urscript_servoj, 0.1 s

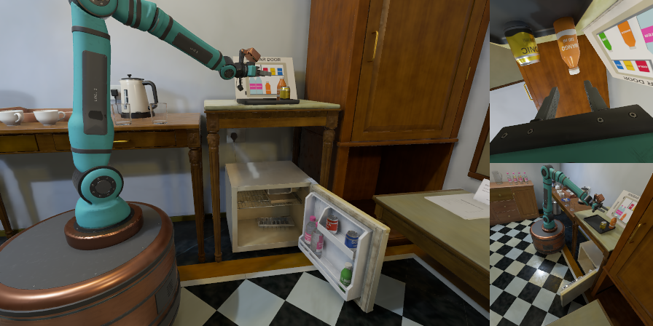R joints -6 3 110 40 -23 -36, 880 34 1027, 98 -14 -10, 15 99 0, 48. Base. Camera 18 -961 967, 56 77 -31, 81 -59 0
servoj([-0.1106, 0.0587, 1.9251, 0.7034, -0.4013, -0.6348])
rq_move(143)
set_base([0.000, 0.000, 0.0000])

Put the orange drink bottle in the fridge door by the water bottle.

servoj([-0.1026, 0.1105, 1.8808, 0.6000, -0.3969, -0.5416])
